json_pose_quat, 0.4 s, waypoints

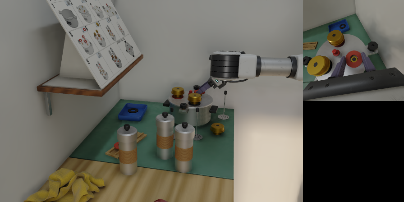R 725 -238 133, 73 -1 -68, -1 -100 1, 47. Base. Camera 466 1092 633, 33 -86 -38, -94 -35 -1
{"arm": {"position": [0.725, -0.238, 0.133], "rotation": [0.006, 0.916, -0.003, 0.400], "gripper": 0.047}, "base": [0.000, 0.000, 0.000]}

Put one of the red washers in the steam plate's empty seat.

{"arm": {"position": [0.725, -0.238, 0.121], "rotation": [0.006, 0.917, -0.003, 0.400], "gripper": 0.037}}
